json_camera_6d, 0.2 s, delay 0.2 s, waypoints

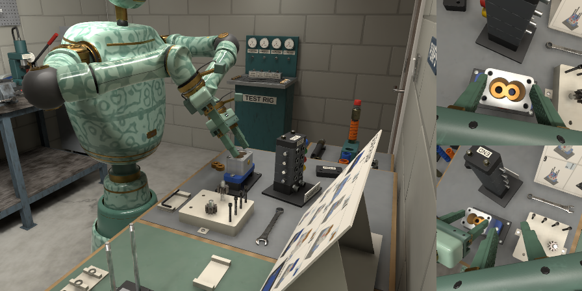R 12 -51 921, 57 73 37, 14 35 -92, 36. L 66 10 1066, 54 84 4, -44 32 -84, 67. Base. Camera 506, 0 -93 -35
{"right": {"position": [0.012, -0.051, 0.921], "rotation": [0.807, -0.582, -0.101, 0.140, 0.355, -0.924], "gripper": 0.036}, "left": {"position": [0.066, 0.010, 1.066], "rotation": [0.716, -0.441, -0.542, -0.439, 0.320, -0.840], "gripper": 0.067}, "base": [0.000, 0.000, 0.000]}

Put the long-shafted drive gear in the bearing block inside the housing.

{"right": {"position": [0.012, 0.038, 0.913], "rotation": [0.806, -0.585, -0.088, 0.156, 0.354, -0.922], "gripper": 0.039}, "left": {"position": [0.076, -0.042, 1.077], "rotation": [0.718, -0.442, -0.538, -0.440, 0.311, -0.842], "gripper": 0.067}, "base": [0.000, 0.000, 0.001]}
